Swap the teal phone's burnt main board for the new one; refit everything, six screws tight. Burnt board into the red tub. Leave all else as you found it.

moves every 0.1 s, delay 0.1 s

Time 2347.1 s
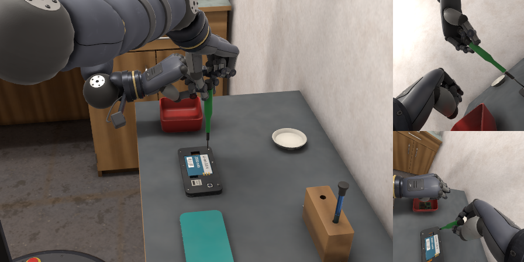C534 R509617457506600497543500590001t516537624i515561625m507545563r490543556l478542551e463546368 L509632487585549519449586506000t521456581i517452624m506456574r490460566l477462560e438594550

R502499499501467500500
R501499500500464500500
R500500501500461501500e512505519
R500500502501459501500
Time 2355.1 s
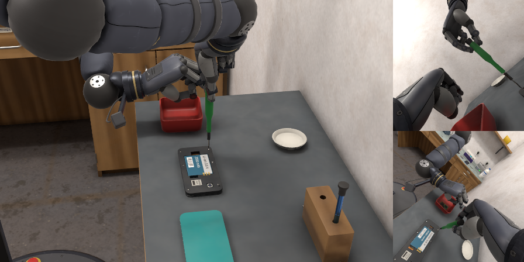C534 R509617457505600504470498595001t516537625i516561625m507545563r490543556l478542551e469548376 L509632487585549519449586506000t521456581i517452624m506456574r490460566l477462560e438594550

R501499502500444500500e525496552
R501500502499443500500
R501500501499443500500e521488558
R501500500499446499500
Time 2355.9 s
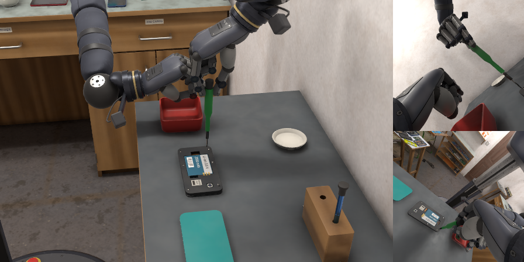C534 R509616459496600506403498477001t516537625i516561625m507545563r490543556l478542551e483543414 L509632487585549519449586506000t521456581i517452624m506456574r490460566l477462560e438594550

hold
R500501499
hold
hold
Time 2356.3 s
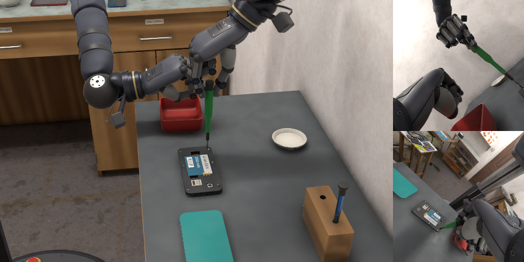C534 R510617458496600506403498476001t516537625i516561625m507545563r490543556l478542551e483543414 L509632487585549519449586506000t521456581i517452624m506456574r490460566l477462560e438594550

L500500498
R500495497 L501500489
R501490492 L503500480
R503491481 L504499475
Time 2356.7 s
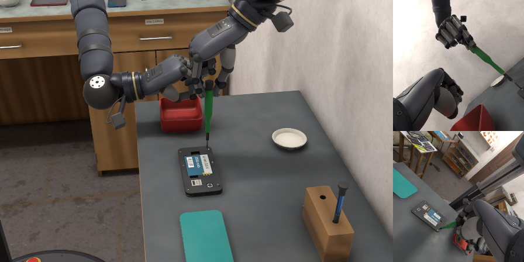C534 R509616458496600505403498476001t516537625i516561625m507545563r490543556l478542551e483543414 L509632485585549519449586506000t521456581i517452624m506456574r490460566l477462560e438595548

R504497474 L504499475e507502478
R504503477500500499500 L502500484
R503506485
R501505494
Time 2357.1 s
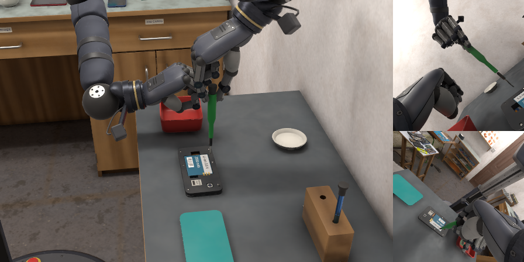C534 R511615448497600506403499476001t516537625i516561625m507545563r490543556l478542551e483542405 L511632475585549519449586506000t521456581i517452624m506456574r490460566l477462560e440596539

hold
hold
hold
hold
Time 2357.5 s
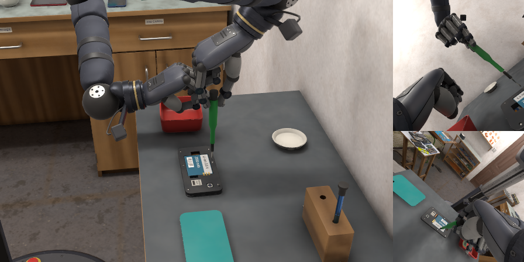C534 R511616448497600505403499476001t516537625i516561625m507545563r490543556l478542551e483542405 L511632476585549519449586506000t521456581i517452624m506456574r490460566l477462560e440596539

hold
R500501500
R501502500
hold
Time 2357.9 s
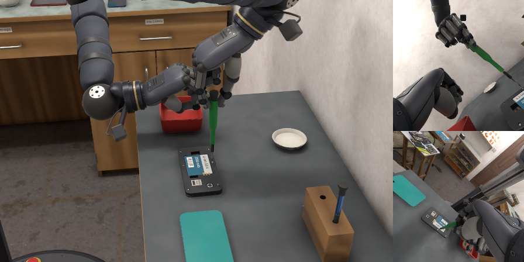C534 R511616447497600505403499476001t516537625i516561625m507545563r490543556l478542551e483542405 L511632476585549519449586506000t521456581i517452624m506456574r490460566l477462560e440596540

hold
hold
hold
hold
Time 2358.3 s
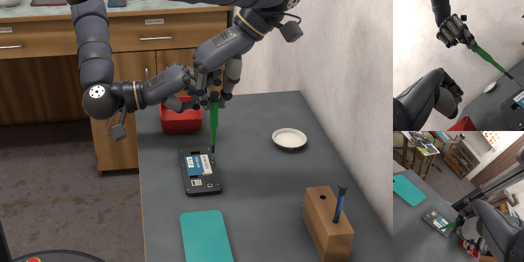C534 R511617447497600505403499476001t516537625i516561625m507545563r490543556l478542551e483542406 L511632476585549519449586506000t521456581i517452624m506456574r490460566l477462560e440596540

hold
hold
R500500500
hold
hold
hold
R500500501
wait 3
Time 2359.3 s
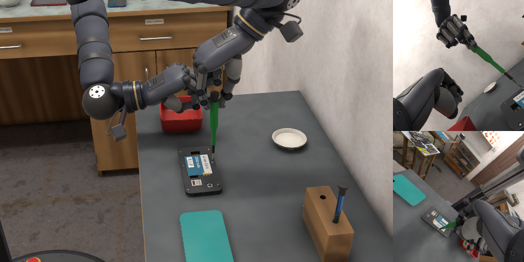C534 R512617448497600505403499476001t516537625i516561625m507545563r490543556l478542551e483542406 L511632476585549519449586506000t521456581i517452624m506456574r490460566l477462560e440596540

R500501500
R499503500
hold
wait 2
R500502499
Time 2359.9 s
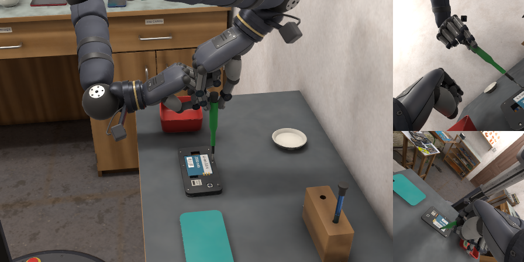C534 R511617448497600505403499476001t516537625i516561625m507545563r490543556l478542551e483543406 L511632476585549519449586506000t521456581i517452624m506456574r490460566l477462560e440596540

R500503499
hold
R500503500500501500500
R500503500500506500500
R500503499500513500500e499501493
R500503499500522500500
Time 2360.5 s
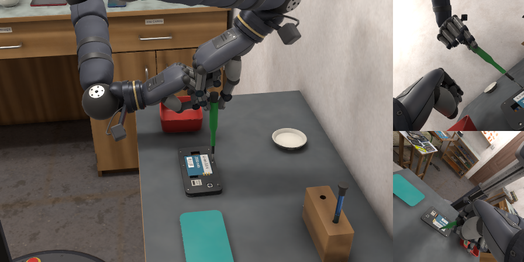C534 R511617448498600506402499482001t515537625i516561625m507545563r490543556l478542551e482543406 L511632476585549519449586506000t521456581i517452624m506456574r490460566l477462560e440596540

R500503499500529500500
R500503498500532500500
R500503498500532500500e491505474
R499503498501532500500
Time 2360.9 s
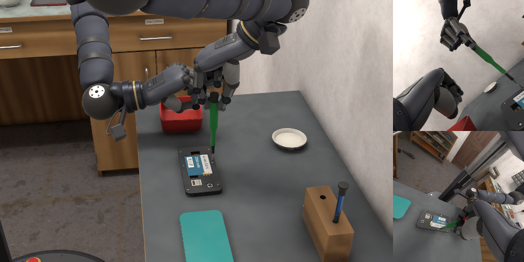C534 R511617447501600505404499528001t515537625i516561625m507545563r490543556l478542551e479545395 L511632476585549519449586506000t521456581i517452624m506456574r490460566l477462560e440596540

R499503499501531500500
R499503499500526500500e490502476
R500503499500519500500
R500503499500511500500
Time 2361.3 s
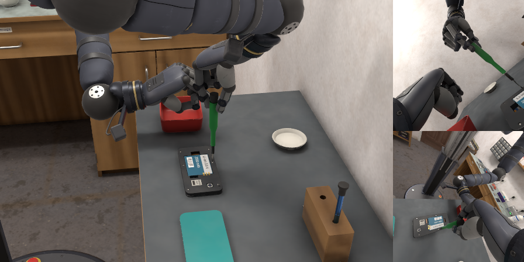C534 R511617447503600505419499559001t515537625i516561625m507545563r490543556l478542551e476545387 L510632476585549519449586506000t521456581i517452624m506456574r490460566l477462560e440596539

hold
hold
R500503500500506500500
R499503500500514500500
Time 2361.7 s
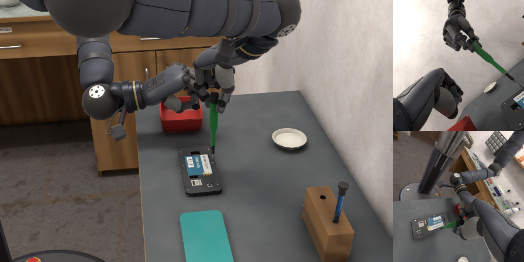C534 R511617447503600505424499565001t515537625i516561625m507545563r490543556l478542551e474545384 L511632476585549519449586506000t521456581i517452624m506456574r490460566l477462560e440596540

R499503499500522500500t503519492
R499503498500528500500e485499475
R499503498500532500500
R499503499501533500500
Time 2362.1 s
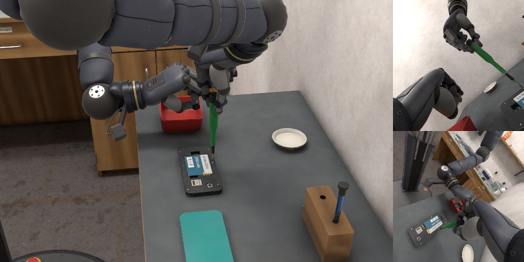C534 R511617447505600503455500590001t515537624i516561625m507545563r490543556l478542551e468545374 L511632476585549519449586506000t521456581i517452624m506456574r490460566l477462560e440595539

R499503499501532500500
R499503499500531500500e486495480
R499503500500526501500
R499503500501518500500
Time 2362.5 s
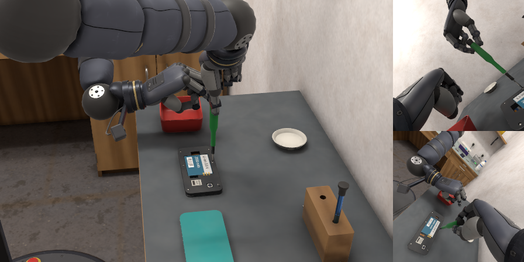C534 R511617446506600501493499600001t516537624i516561625m507545563r490543556l478542551e463544367 L510632476585549519449586506000t521456581i517452624m506456574r490460566l477462560e440595539

R499503500500510500500
hold
hold
hold
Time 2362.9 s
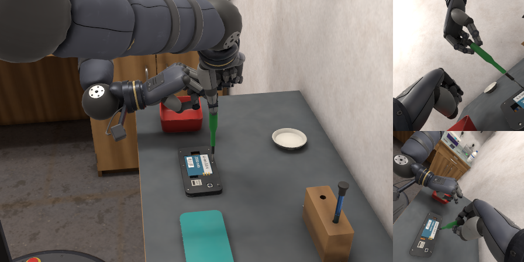C534 R511617447506600501506499600001t516537624i516561625m507545563r490543556l478542551e462543365 L511632476585549519449586506000t521456581i517452624m506456574r490460566l477462560e440595539

R500503499500507500500
R500503498500514500500
R498503498499522500500
R498503500499528501500e491503492
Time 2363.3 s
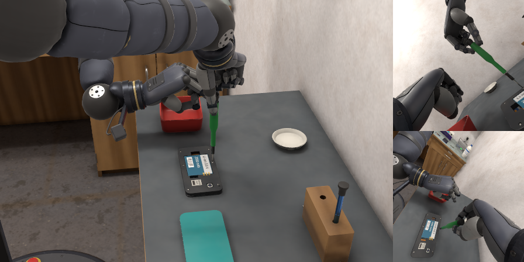C534 R511617446507600500520499598001t516537624i516561625m507545563r490543556l478542551e461542364 L511632476585549519449586506000t521456581i517452624m506456574r490460566l477462560e440595539

R498504501500531501500
R498504500500532500500
R499503500500533500500
R500503500500532500500
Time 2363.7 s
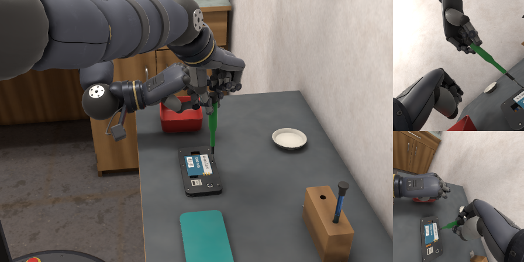C534 R510617447505600497560499580001t515537624i516561625m507545563r490543556l478542551e457546361 L510632476585549519449586506000t521456581i517452624m506456574r490460566l477462560e440596539

R500503500500526500500
R500503500500519500500
R500503500500511500500
hold
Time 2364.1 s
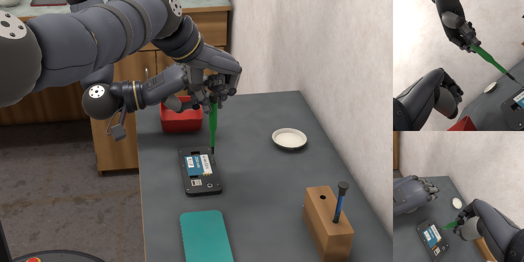C534 R510617447504600496583499555001t516537624i516562625m507545563r490543556l478542551e453554363 L511632476585549519449586506000t521456581i517452624m506456574r490460566l477462560e440596539

hold
R499501499
R499499499
R500497500
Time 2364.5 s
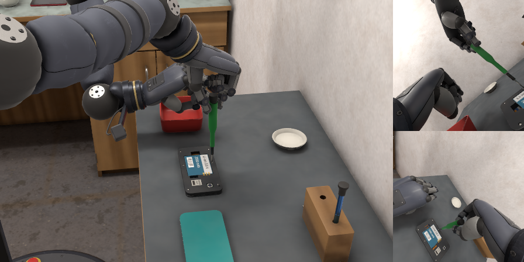C534 R510617446504600496584499554001t516537624i516562625m507545563r490543556l478542551e453555363 L511632476585549519449586506000t521456581i517452624m506456574r490460566l477462560e440596539

R500496500499498500500
R500497501499489500500
R500499501499478501500
R501499500500471501500e512472495
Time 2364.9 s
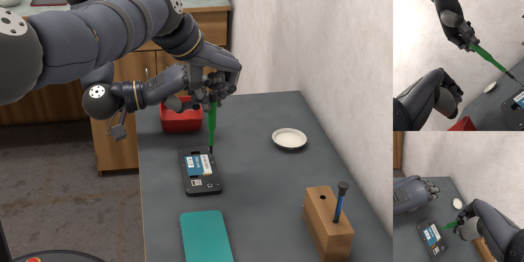C534 R510616447504600495578500563001t516537624i516562625m507545563r490543556l478542551e453553363 L511632476585549519449586506000t521456581i517452624m506456574r490460566l477462560e440596540

R501499500500469501500
R502499499500468500500
R501500499500467500500
R501500499500468500500
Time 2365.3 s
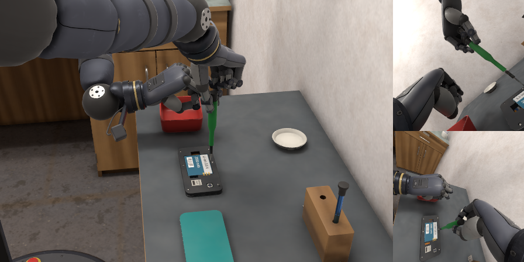C534 R510616446506600497536501593001t516537624i516562625m507545563r490543556l478542551e460540362 L511632476585549519449586506000t521456581i517452624m506456574r490460566l477462560e440595539

R501499501500468500500
R500499501501465500500e505517513
R500500501501457501500e508524521
R500501500500450501500
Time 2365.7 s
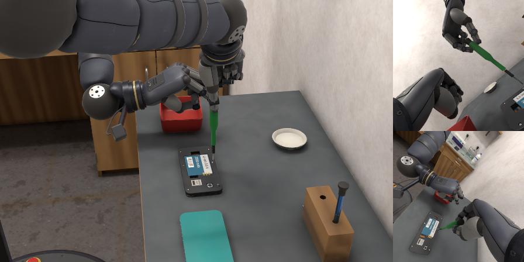C534 R511616446506600500483501599001t516537624i516562625m507545563r490543556l478542551e464545368 L511632476585549519449586506000t521456581i517452624m506456574r490460566l477462560e440596539

R501499501500447500500
R501499502500446500500
R501500502500445500500t502518493e527495547
R501500501500445500500
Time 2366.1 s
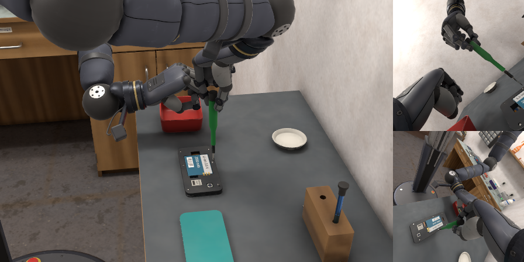C534 R511616447503600506418500557001t516537624i516562625m507545563r490543556l478542551e475547385 L511632476585549519449586506000t521456581i517452624m506456574r490460566l477462560e440596540

R501499501499445499500e522487547
R500500500499448499500
R501499500499459499500
R500500500498472500500
